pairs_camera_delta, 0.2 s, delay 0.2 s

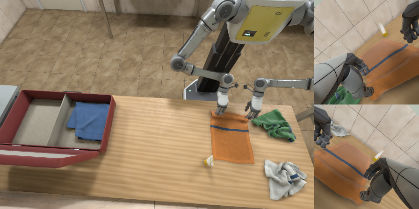R 449 38 1141, -3 57 82, -14 81 -57, 43, tips 14 22 134, 25 81 135, 7 81 135, -11 82 131. L 645 64 1132, -3 57 82, 13 -81 57, 43, tips 14 -21 134, 25 -81 135, 7 -81 135, -11 -81 132. Base. Camera 1117, 1 -45 -89

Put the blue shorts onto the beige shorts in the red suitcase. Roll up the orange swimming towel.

R: position x=+1 y=-1 z=+19 rotation rx=+0.5 ry=+0.2 rz=+0.5 grip=-14 thumb thumb_x=+1 thumb_y=+7 thumb_z=-1 index index_x=+0 index_y=-8 index_z=+0 middle middle_x=+0 middle_y=-6 middle_z=+0 ring ring_x=+0 ring_y=-9 ring_z=+0 | L: position x=+0 y=+1 z=+17 rotation rx=+0.5 ry=+0.3 rz=+0.6 grip=-14 thumb thumb_x=+1 thumb_y=-5 thumb_z=+0 index index_x=+0 index_y=+9 index_z=+0 middle middle_x=+0 middle_y=+9 middle_z=+0 ring ring_x=+0 ring_y=+8 ring_z=+0 | base forward=+0 left=+0 turn_left=+0.0
